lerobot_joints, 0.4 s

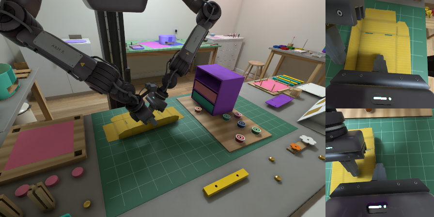R joints 36 26 -71 72 -46 -8 21, 438 6 52, 2 57 -82, 100 -2 1, 0. L joints 50 31 -109 83 -20 -1 38, 351 2 17, -1 -58 -81, -100 1 0, 0. Torso joints 916. Base. Camera 871 -225 455, -70 44 -56, 50 87 5
{"right_j1.pos": 36.5, "right_j2.pos": 26.1, "right_j3.pos": -71.0, "right_j4.pos": 71.5, "right_j5.pos": -45.7, "right_j6.pos": -7.9, "right_j7.pos": 20.6, "right_grip.pos": 0, "left_j1.pos": 49.7, "left_j2.pos": 31.4, "left_j3.pos": -109.1, "left_j4.pos": 82.8, "left_j5.pos": -19.6, "left_j6.pos": -1.3, "left_j7.pos": 38.2, "left_grip.pos": 0, "t1.pos": 916.3, "forward.pos": 0.0, "left.pos": 0.0, "turn_left.pos": 0.0}

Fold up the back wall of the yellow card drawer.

{"right_j1.pos": 33.1, "right_j2.pos": 27.3, "right_j3.pos": -71.9, "right_j4.pos": 73.7, "right_j5.pos": -43.0, "right_j6.pos": -8.9, "right_j7.pos": 19.7, "right_grip.pos": 0, "left_j1.pos": 49.5, "left_j2.pos": 31.0, "left_j3.pos": -109.2, "left_j4.pos": 82.1, "left_j5.pos": -19.8, "left_j6.pos": -1.5, "left_j7.pos": 38.2, "left_grip.pos": 0, "t1.pos": 915.7, "forward.pos": -0.1, "left.pos": 0.0, "turn_left.pos": 0.0}
